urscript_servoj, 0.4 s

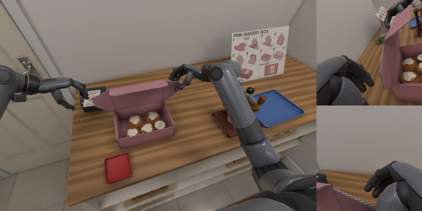R joints 11 31 6 114 59 -68 28, 601 -242 1053, 12 67 -74, 99 -2 14, 46, tips 17 16 123, 26 78 125, 6 78 124, -15 77 121. L joints 33 44 -13 100 85 -76 -19, 603 162 1054, -6 -29 -96, -56 80 -21, 45, tips 16 -16 124, 26 -77 125, 6 -78 124, -15 -78 121. Torso joints 711. Base. Head -17 47. Camera 127 -23 1466, 65 -19 -73, -29 -96 0
servoj([0.1945, 0.5452, 0.1127, 1.9876, 1.0375, -1.1919, 0.4843]) # right
rq_move(133) # right
set_thumb([0.017, 0.016, 0.123]) # right
set_index([0.026, 0.078, 0.125]) # right
set_middle([0.006, 0.078, 0.124]) # right
set_ring([-0.015, 0.077, 0.121]) # right
servoj([0.5784, 0.7667, -0.2291, 1.7419, 1.4805, -1.3310, -0.3364]) # left
rq_move(135) # left
set_thumb([0.016, -0.016, 0.124]) # left
set_index([0.026, -0.077, 0.125]) # left
set_middle([0.006, -0.078, 0.124]) # left
set_ring([-0.015, -0.078, 0.121]) # left
set_torso([0.711])
set_base([0.000, 0.000, 0.0000])
set_head([-0.2902, 0.8240])

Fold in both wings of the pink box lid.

servoj([0.1441, 0.5154, 0.1133, 2.0332, 0.9811, -1.1474, 0.5123]) # right
rq_move(171) # right
set_thumb([0.017, 0.022, 0.123]) # right
set_index([0.026, 0.070, 0.125]) # right
set_middle([0.006, 0.070, 0.124]) # right
set_ring([-0.015, 0.070, 0.121]) # right
servoj([0.5080, 0.7622, -0.2165, 1.8734, 1.3444, -1.2338, 0.0540]) # left
rq_move(173) # left
set_thumb([0.016, -0.023, 0.124]) # left
set_index([0.026, -0.070, 0.125]) # left
set_middle([0.006, -0.071, 0.124]) # left
set_ring([-0.015, -0.069, 0.121]) # left
set_base([0.000, 0.000, -0.0003])
set_head([-0.2885, 0.8243])
